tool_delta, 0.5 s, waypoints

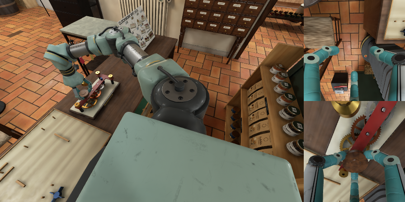R -389 535 457, 0 100 0, 94 0 -35, 45, tips 0 -28 146, 27 16 146, -29 17 146. L -475 392 -283, 0 100 0, -10 0 100, 75, tips 0 46 146, 39 -23 147, -40 -23 146. Base. Head -71 53. Camera 649, 0 80 60, 100 0 0

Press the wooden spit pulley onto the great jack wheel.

R500498526500500500485t500520491i474485487m526485488 L500500500500500500501t500500500i500500500m500500500 B500500500
